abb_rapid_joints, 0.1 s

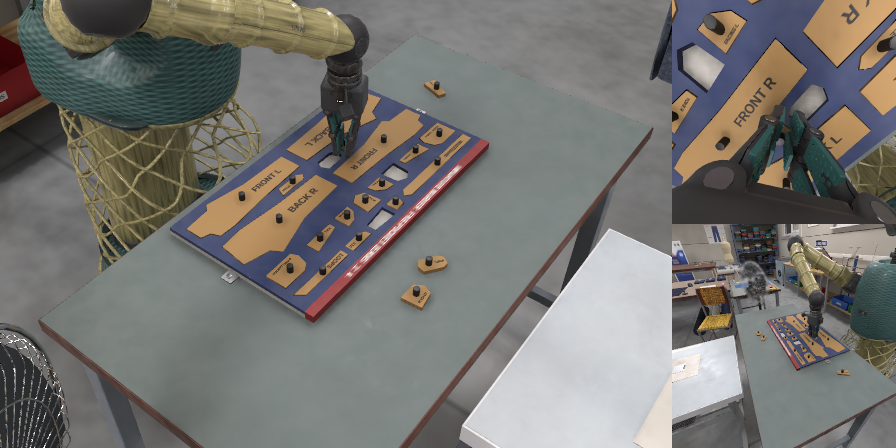R joints 128 30 52 128 -71 -59 151, 548 -51 29, 0 0 -100, -94 -34 0, 11. Torso joints 491. Base. Camera 1214 -1047 996, -40 58 -71, 83 56 -1
MoveAbsJ [128.3,29.9,51.6,127.6,-71.2,-58.5,151.1], vmax, fine, tool0;
g_MoveTo 10.7;
Set_torso [491.5];
Set_base [0.0,0.0,0.0];

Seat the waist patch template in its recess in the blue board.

MoveAbsJ [128.3,29.9,51.6,127.6,-71.2,-58.5,151.0], vmax, fine, tool0;
g_MoveTo 25.7;
